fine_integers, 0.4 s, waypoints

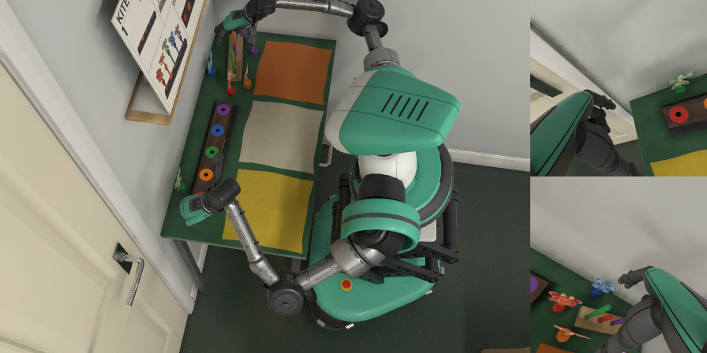R 562 -427 953, 0 0 -100, 99 -11 0, 96, tips 15 -12 123, 23 106 124, 6 106 125, -10 40 66, -21 39 60. L 563 177 947, -8 -14 -99, -98 -19 10, 72, tips 15 12 123, 15 -105 124, 6 -44 75, -10 -40 66, -21 -38 60. Base. Camera 278 706 2293, 8 -44 -89, -99 -14 -2
56235,-42691,95255,-23355,-20926,16,9600,1509,-1229,12299,2322,10556,12428,591,10634,12532,-971,4006,6616,-2150,3932,5999,56263,17732,94733,23044,-18926,452,7188,1507,1228,12299,1505,-10544,12366,596,-4375,7461,-1019,-3999,6621,-2135,-3845,6015,0,0,0

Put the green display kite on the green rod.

56251,-42710,95239,-23349,-20924,9,9600,1492,-1200,12307,2261,10567,12423,545,10634,12532,-1002,3970,6663,-2065,3880,5942,58240,7329,90710,25652,-12807,1230,7164,1503,1199,12309,1493,-10568,12416,648,-4338,7462,-1041,-4003,6650,-2059,-3864,6029,21,4,-1
